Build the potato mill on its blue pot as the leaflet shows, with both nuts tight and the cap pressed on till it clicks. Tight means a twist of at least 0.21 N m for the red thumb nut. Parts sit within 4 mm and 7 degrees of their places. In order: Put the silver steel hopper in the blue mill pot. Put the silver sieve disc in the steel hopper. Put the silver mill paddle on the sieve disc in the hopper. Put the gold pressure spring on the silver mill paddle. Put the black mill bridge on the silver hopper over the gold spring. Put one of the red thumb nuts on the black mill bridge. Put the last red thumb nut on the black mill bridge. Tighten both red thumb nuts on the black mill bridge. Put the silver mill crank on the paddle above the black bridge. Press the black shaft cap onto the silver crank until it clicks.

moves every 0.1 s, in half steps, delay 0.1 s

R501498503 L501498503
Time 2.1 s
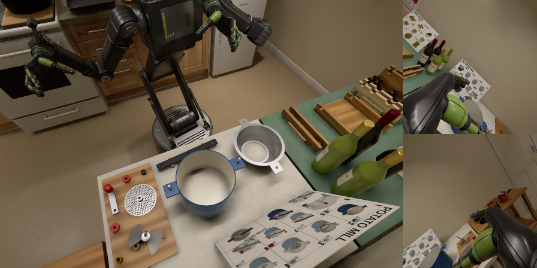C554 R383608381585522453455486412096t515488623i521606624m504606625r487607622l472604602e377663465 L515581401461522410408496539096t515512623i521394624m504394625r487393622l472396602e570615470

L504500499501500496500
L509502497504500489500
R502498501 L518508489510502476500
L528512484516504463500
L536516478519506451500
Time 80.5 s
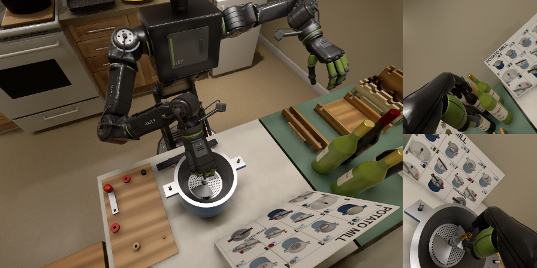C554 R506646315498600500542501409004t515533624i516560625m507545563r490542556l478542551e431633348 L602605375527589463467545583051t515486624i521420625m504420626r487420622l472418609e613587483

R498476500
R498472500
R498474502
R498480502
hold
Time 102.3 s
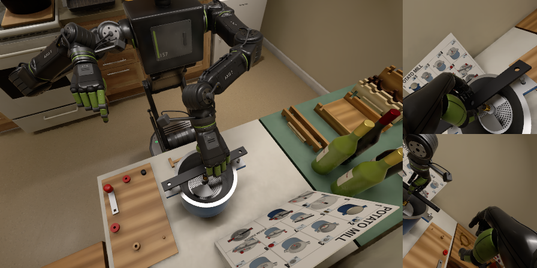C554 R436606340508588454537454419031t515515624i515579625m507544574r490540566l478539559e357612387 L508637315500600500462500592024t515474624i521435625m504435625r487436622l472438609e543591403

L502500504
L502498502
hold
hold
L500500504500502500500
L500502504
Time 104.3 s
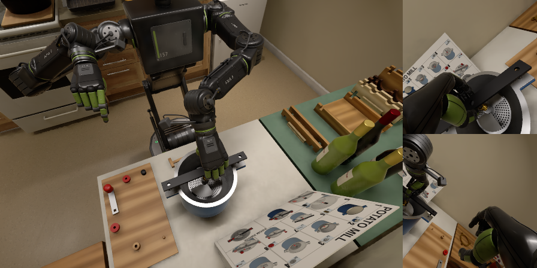C554 R436605340508588454537454419031t515515624i515579625m507544574r490540566l478539559e357612387 L507641316501600500467500594024t515474624i521435625m504435625r487436622l472438609e544593403

L502504502
L502506504i500506499m501502500
L502506504
L500508504
L500506502
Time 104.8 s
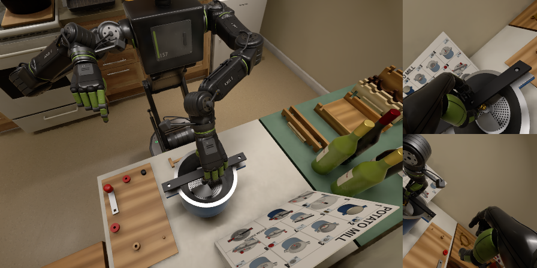C554 R436605340508588454537454419031t515515624i515579625m507544574r490540566l478539559e358613387 L507644316501600500467500594024t515474624i521435626m504435626r487436622l472438609e544594403

L500506502
L502506504
L502506504
L502506504e498516498
L502506502e495520495
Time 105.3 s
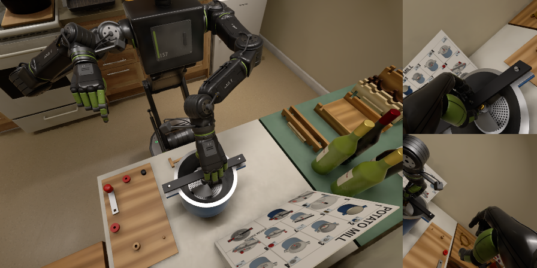C554 R436605340508588454537454419031t515515624i515579625m507544574r490540566l478539559e357612387 L507646316501600500467500594024t515474624i521435626m504435626r487436622l472438609e544596403

L502504502e496516498
L502504502
L502504504500500500500
L502506504
L502506504
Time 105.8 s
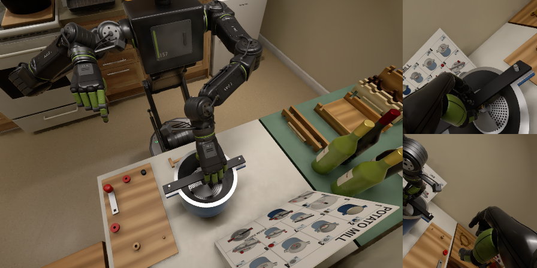C554 R436605340508588454537454419031t515515624i515579625m507544574r490540566l478539559e357612387 L507648316501600501467500594024t515474624i521435626m504435626r487436622l472438609e544598402

L502506502
hold
hold
R500510500502498500500 L502502504t500492499i500505499
R498526496506498503500t500498500i500502500 L502500504t500497500i500502500m500501500r500501500
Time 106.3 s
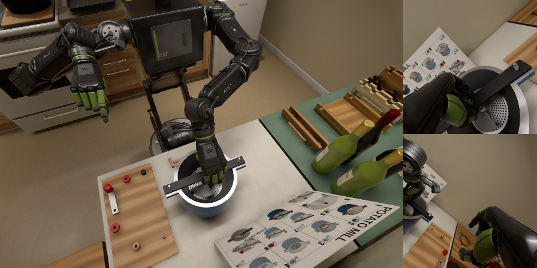C554 R436607340508589455538456419032t515515624i515579625m507544574r490540566l478539559e357612388 L507649316501600500467500594024t515474624i521435626m504435626r487436622l472438609e544599402

R495550489511496505500 L502492504t500501500i500499500m500499500r500499500l500499500
R492570483515494506500t500497500i500503500 L502480502t500503500i500497500m500496500r500496500l500496500
R488584478517494506500 L511462505494500501500t500505500i500495500m500495500r500495500l500494500
R488592478519494506500 L525448511484500500500t500510500i500489500m500490500r500489500l500488500
R490596479519492506500 L550446518472498499500t500506500i500492500r500490500l500488500
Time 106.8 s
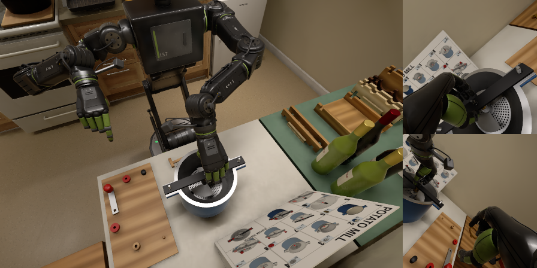C554 R433627335506595469544469416036t515512624i515582625m507544574r490540566l478539559e354620394 L510642316501600495467505594037t515480625i521428626m504429626r487430622l472431609e549596404

R491598477519492506500 L570446524462498498500t500501500i500497500m500496500r500495499
R491598477519492506500 L587450530454498497500t500500499i500499500m500498500r500497499l501495500e605490563
R490598479520492504500 L594454535452498496500t500501500i500498500m500498500r500498500l501497500e600500570
R488600478520492504500 L596456540458498495500m500498499e588504573
R488598478518494504500 L594458543467498492500t500502500m500498499r500498500l500498500e578506576
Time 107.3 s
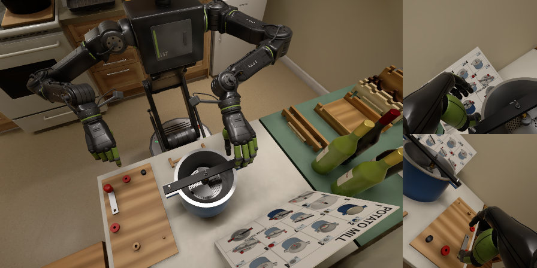C554 R430655329503599488552488415036t515512624i515582625m507544574r490540566l478539559e355629398 L533629323505590456466543584046t515484624i521423626m504423626r487422622l473420609e575594421

R490590481516494504500 L591456545479498491500e566496574
R492578483514494504500 L591454547489496493500t500502500i500499499r500498500l500498500e556488573
R495558487510494503500 L590458553497496492500e548486572
R497532494506496501500 L586458558501496492500i500499500e542482573
R500514500 L581462568505494493500e537480577
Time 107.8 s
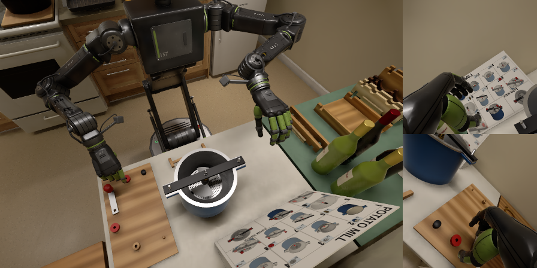C554 R428674325500600500557499418036t515512624i515582625m507544574r490540566l478539559e359634397 L557617336513584447468554578049t515486624i521421625m504421625r487420622l473418610e591592442

R500504502 L574466575507494493500e531480578
R500498502 L569466583509496493500e530482588
L562470588511496493500e524488587
L555476593513494493500e518490587
L551478597513494495500
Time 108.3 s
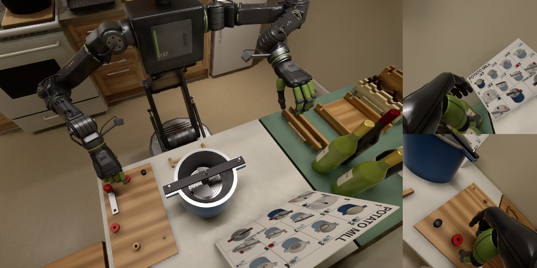C554 R428675326501600500556499417036t515512624i515582625m507544574r490540566l478539559e359635397 L575610358522587455467550580050t515486624i521421626m504421625r487420622l473418610e598588465

L545480600513496495500
L540482601511496495500
L533486595509496495500
L528488586504496496500
L519490563500498496500
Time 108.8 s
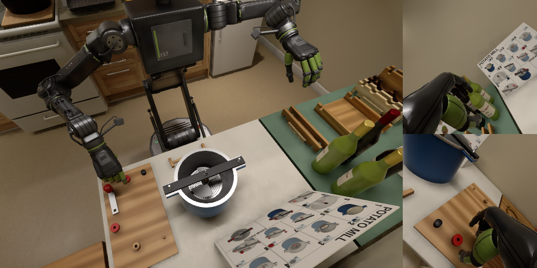C554 R428675326500600500556499417036t515512624i515582625m507544574r490540566l478539559e359635397 L586606384527589463466545583050t515486624i521421626m504421625r487420622l473418610e599591490

L513494540
L506496519
hold
hold
hold
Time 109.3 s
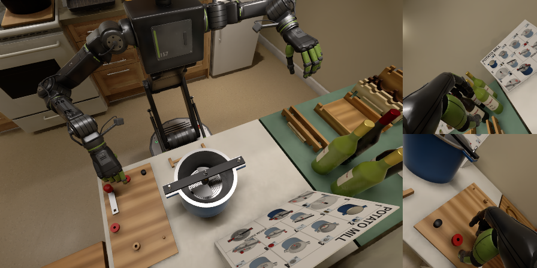C554 R428675326500600500556499417036t515512624i515582625m507544574r490540566l478539559e359635397 L588606389528589463466545583050t515486624i521421626m504421625r487420622l473418610e598593495

hold
R498498502
L498498500
R498498500
hold
hold
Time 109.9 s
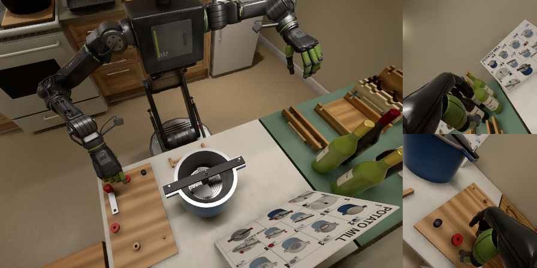C554 R427675325500600500556499417036t515512624i515582625m507544574r490540566l478539559e359635397 L587605389528589463466545583050t515486624i521421626m504421625r487420622l473418610e598593495

hold
R500506502t500503500i500498500
R502514502t501508500i501493500m500500499r500501498l501500499
R504526502t500505500i500495500m500500501r500501500l501500500
R504534502t500504500i500497500m499500500
R502538502t500499500i500501500m500500501r500500501
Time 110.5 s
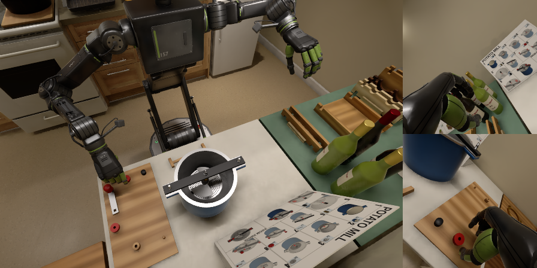C554 R428679326500600500556500417028t515517624i515577625m507544574r490541566l479539559e360637398 L587605389528589463466545583050t515486624i521421626m504421625r487420622l473418610e598593495

R502532502t500503500i500496500m500500499r500500499
R500522502t500499500i500500501m500500501r500499500
R500514502
R500504500500502500500t500499500i500501500m500500501
R500500500
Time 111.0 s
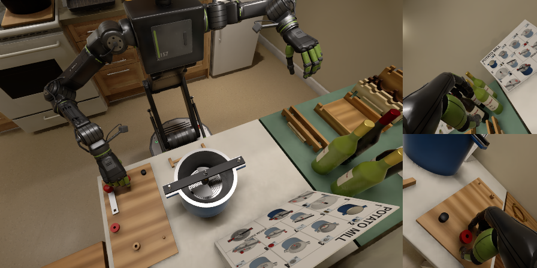C554 R428686326500600500556500417028t515517624i515577626m506544575r490540566l479539559e361640400 L587605389528589463466545583050t515486624i521421626m504421625r487420622l473418610e598593495

hold
Rt500505500i500495500
hold
Rt500505500i500495500
Rt500504500i500495500
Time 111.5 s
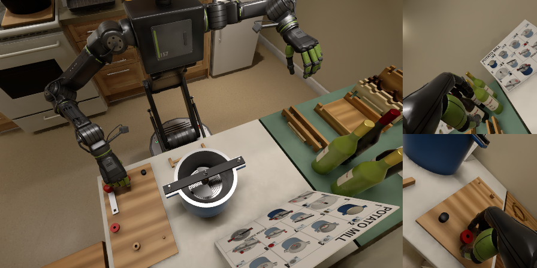C554 R428686326500600500556500417021t515522624i515571626m506544575r490540566l479539559e361640400 L587605389528589463466545583050t515486624i521421626m504421625r487420622l473418610e598593495

Rt500504500i500495500
Rt500504500i500495500
Rt500504500i500495500
Rt500501500i500498500
Rt500504499i500495498m500500499r500501499
Rt501509498i501491497m500500497r500500497l500500498
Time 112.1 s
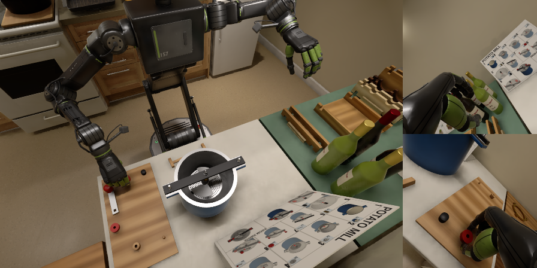C554 R428686326500600500556500417015t515525625i515567626m506544575r490540566l479539559e361640400 L587605389528589463466545583050t515486624i521421626m504421625r487420622l473418610e598593495

R500496502t501512497i502489497
R500488502m500500497r500500497l501500497
R502478502i501489497m500500497r500500497
R510462501500498500500m500500497r500500497l501500498
R524448501m500500497r500500497l500500498
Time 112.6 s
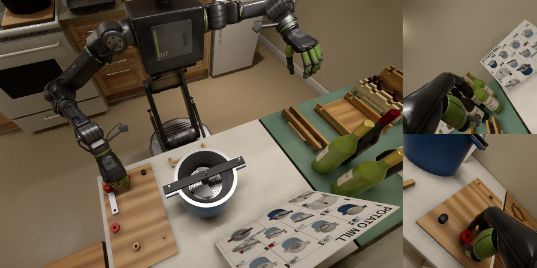C554 R429683326500600500556500417013t515527624i515565625m507544570r490540562l479539556e361639398 L587605389528589463466545583050t515486624i521421626m504421625r487420622l473418610e598593495

R548436502500498500500
R568432504500496500500m500500497r500501497l500500498
R580430503
R586430502500496502500m500500497r500501498l500501498
R590430503500494500500
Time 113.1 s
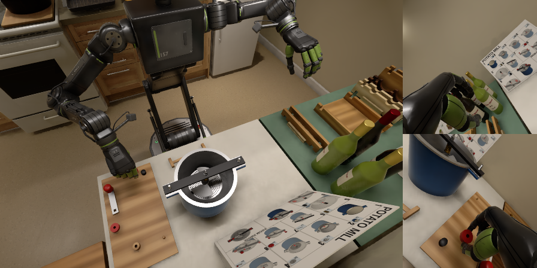C554 R445666326500600500558500419013t515527624i515565625m507544566r490540558l479540553e374642385 L587605389528589463466545583050t515486624i521421626m504421625r487420622l473418610e598593495

R592430505m500501497r499501499
R590432505500496500500
R590432505500494500500t500507498i501492498r500501499l500501499
R592438503t500504499i501495499m500500501r500501500l500501500
R596446503500496500500m500499502r500501501l500500501 L498498504
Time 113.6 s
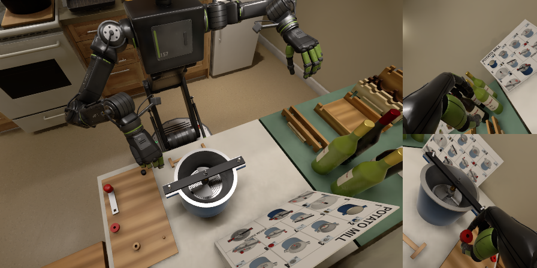C554 R470648326500600500562500421014t515526624i515565625m507545563r490542557l478541552e399639368 L588606389528589463466545583050t515486624i521421626m504421625r487420622l473418610e598593495

R602456504498494500500t500505499m500499503r500500502
R604466504498494498500l501499501
R606474505500494498500
R606478505m500500501r500500501
R608482503498496500500t500507499i501493499
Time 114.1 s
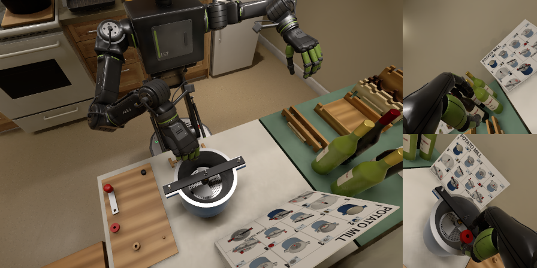C554 R499639327500600501565501424014t515526624i515566625m507544566r490542559l479540553e426632361 L588606389528589463466545583050t515486624i521421626m504421625r487420622l473418610e598593495

R610486503498494500500t500508498i501492498m500500499r500501499l500501499e589462498
R606488505500494498500t500509498i501491498m500501498r500501498e579454499
R600492504500494498500t500510498i501490497e576458507
R580502501498496498500t501511498i502489497m500501498r499501498l500501499
R558510501
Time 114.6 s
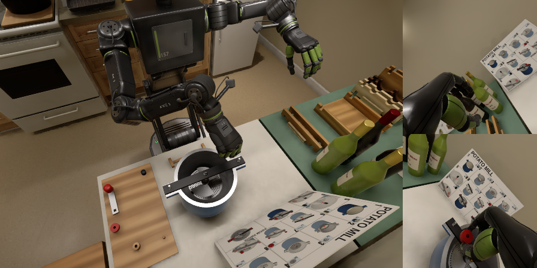C554 R528637327499600501569501428014t514526624i515565625m507545564r490543557l478541552e448622363 L588606389528589463466545583050t515486624i521421626m504421625r487420622l473418610e598593495

R530514502
R510512501
R500506500500498498500t501509498i500491498
Rt501506499i500495499
Rt501504499i500496499m500499502r500499501l501499501
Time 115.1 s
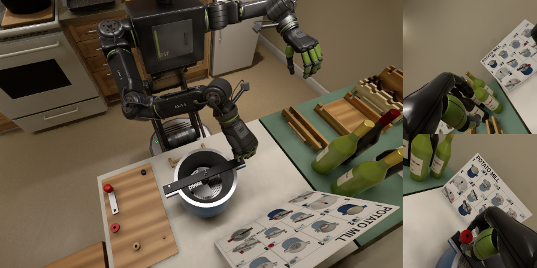C554 R535640327500600500570500429014t514526624i515565625m507545563r489543556l478542551e451622364 L587606389528589463466545583050t515486624i521421626m504421625r487420622l473418610e598593495

Ri501495499m500499503r500499502
Rl501499502
Rr500499502
R494498499
hold
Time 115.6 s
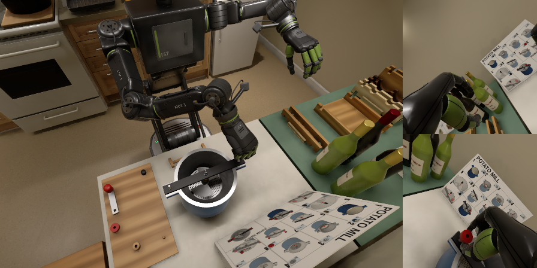C554 R535640327500600500570500429014t515526624i515566626m507544566r490542559l479541553e451622364 L588606389528589463466545583050t515486624i521421626m504421625r487420622l473418610e598593495

hold
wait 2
R496500500
R496504498
R496508496502502500500
R496508496
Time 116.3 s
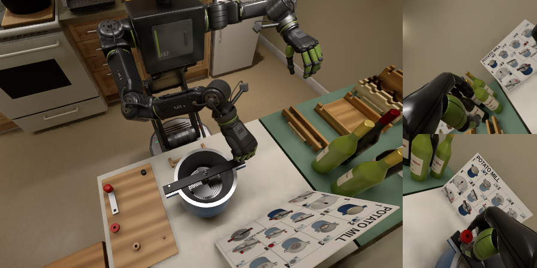C554 R534641326500600500570500428014t515526624i515566626m507544566r490541559l479541554e451622364 L588606389528589463466545583050t515486624i521421626m504421625r487420622l473418610e598593495

R496508498502500498500
R496508498
R496508500
R496508500
R498510502
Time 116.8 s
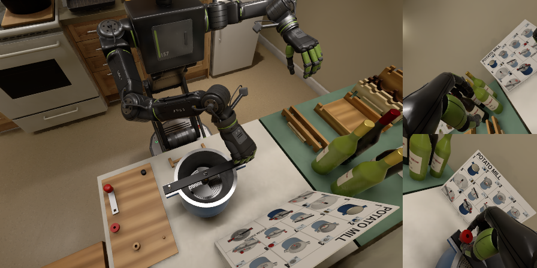C554 R534644326500600502570501428014t515526624i515566626m507544566r490541559l479541554e450624364 L588606389528589463466545583050t515486624i521421626m504421625r487420622l473418610e598593495

R498508502
R498512502t501506499m500500501
R498512502t501507499i501493498
R498510502t501505499i501494498m499500500r500501499
Rt500504499
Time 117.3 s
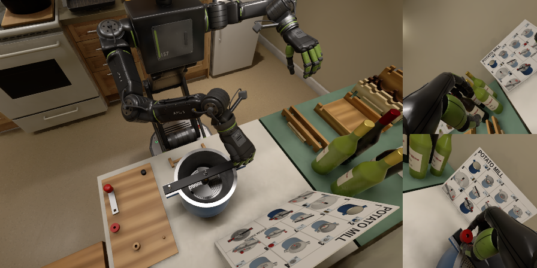C554 R534647326500600502570501428013t515526624i515565625m507544566r490541559l479541554e450625365 L588606389528589463466545583050t515486624i521421626m504421625r487420622l473418610e598593495

Ri500495499
Rm500500501
Rr500499501
hold
Rt500502500i500497500
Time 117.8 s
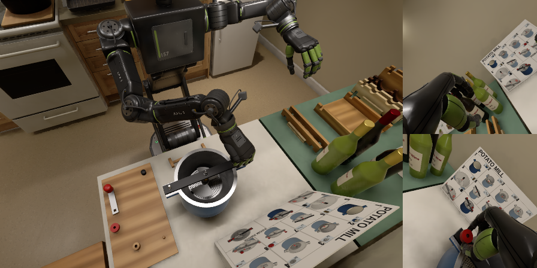C554 R534647326500600502570501428013t515527624i515566625m506544567r490542559l479541554e450626365 L588606389528589463466545583050t515486624i521421626m504421625r487420622l473418610e598593495

Rt500499500i500499500m500500499r500501499
Rt500498500i500502500
Rt500496500i500504500
Rt500492500i500510500m500500502r500499502l500499501
Ri500508500m500501504r500498503l500500503
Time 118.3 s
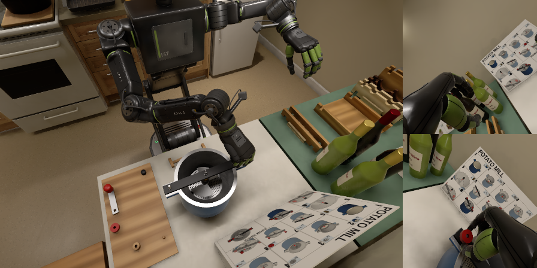C554 R534647326500600502570501428018t514523624i515570626m506544566r490542559l479541554e450626365 L588606389528589463466545583050t515486624i521421626m504421625r487420622l473418610e598593495

Rm500500506r500498504
Rm500500505r500498503l500500503
Rm500499504r500500502
Rr500500502
R496492502l500500501
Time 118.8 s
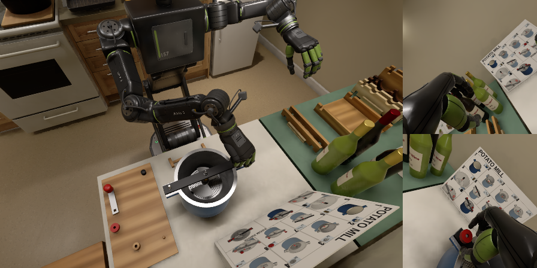C554 R534647326500600502570501428028t514517624i515577626m506543573r490540564l478540558e450626365 L588606389528589463466545583050t515486624i521421626m504421625r487420622l473418610e598593495

R496484502r500500502
R492472501498502498500
R482460500495502493500l501499501
R460460497488508486500
R432470494478514479500
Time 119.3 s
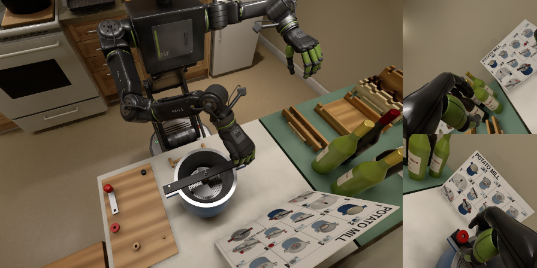C554 R532640325504600499569496427028t514517624i515577626m506543574r490540566l479540559e445626363 L588606389528589463466545583050t515486624i521421626m504421625r487420622l473418610e598593495

R406486491469518472500t500499500i500501499
R387498489464522465500
R379504488464524467500t500497500i500503500e364568526
R381506486471526474500m500500501e375550532
R382508480480526484500t500496500i500504500e391534535
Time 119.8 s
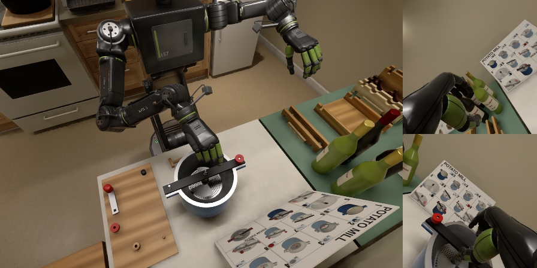C554 R506638321526591466548458423030t514515624i515579625m506543574r490540566l479539559e412642367 L587606389528589463466545583050t515486624i521421626m504421625r487420622l473418610e598593495

R386510474489526491500t501497500e408518531
R389510467495526495500t501497500i500502500e418504527
R390514461498526500500e424498525
R394522457500524500500e430494528
R402534456502524500500
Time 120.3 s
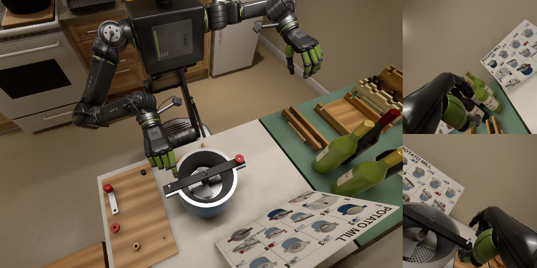C554 R476641313522586453526449418036t515511624i515582625m506543575r490540566l479539559e390644375 L588606389528589463466545583050t515486624i521421626m504421625r487420622l473418610e598593495

R407548455504524502500
R413556453506522503500
R416560448514522504500
R420560444524520505500
R420560440532520506500e495480487
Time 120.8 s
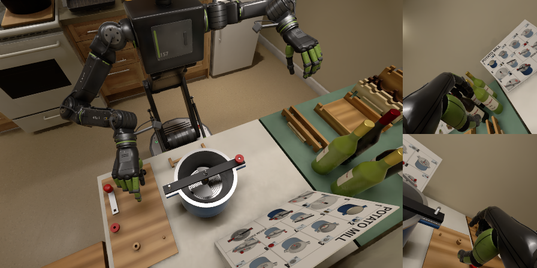C554 R451656299510590457509456411036t515511624i515582625m506543575r490540566l479539559e380643381 L587606389528589463466545583050t515486624i521421626m504421625r487420622l473418610e598593495

R423558438537520506500
R426556441542520505500
R432552444542518505500
R447540455534514504500
R463526469524510503500
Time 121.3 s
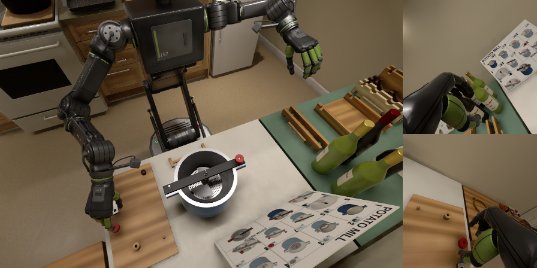C554 R430672285501600491493491401036t515511624i515582625m506543575r490540566l479539559e387638373 L587606389528589463466545583050t515486624i521421626m504421625r487420622l473418610e598593495

R482514486514506502500
R493502495
R498498502500500500500
hold
hold
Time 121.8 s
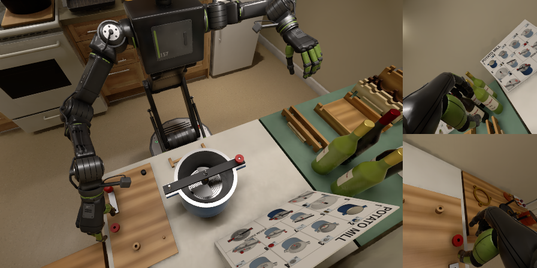C554 R427675282500600500490500401036t515511624i515582625m506543575r490540566l479539559e389637371 L587606389528589463466545583050t515486624i521421626m504421625r487420622l473418610e598593495

hold
R500498500
R502498500
hold
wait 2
R500504502t500503500i500498500
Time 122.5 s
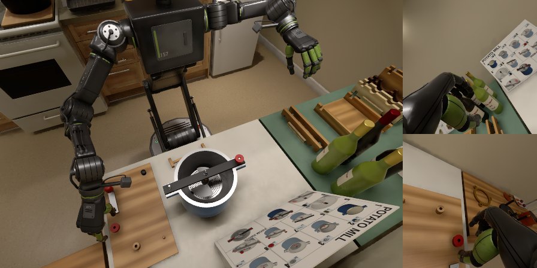C554 R427675282500600500490500401036t515511624i515582625m506543575r490540566l479539559e390637371 L587606389528589463466545583050t515486624i521421626m504421625r487420622l473418610e598593495

R500514502t500508500i501493500m500500498r500501498l500500499
R500526502t500506500i500495500m500501500r500501500l500500501
R500534502i500497500l500500501
R498538504t500507499i500493499m500500498r500500499l500500499
R500534502t500501500i500498500m500499500r500499500l501500500
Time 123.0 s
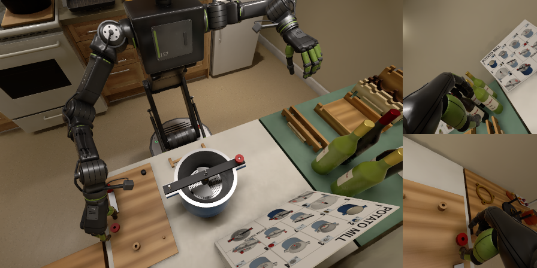C554 R427683282500600500490500401025t515519624i515575625m506544574r490541566l479539559e390640372 L587606389528589463466545583050t515486624i521421626m504421625r487420622l473418610e598593495

R500522502t500498500i500501500m500500501r500500501l501500500
R500512502t500502501i500497501r500500501l500500501
R498504502i500496500
R500500502t500504500i500495500
Rt500505500i500494500
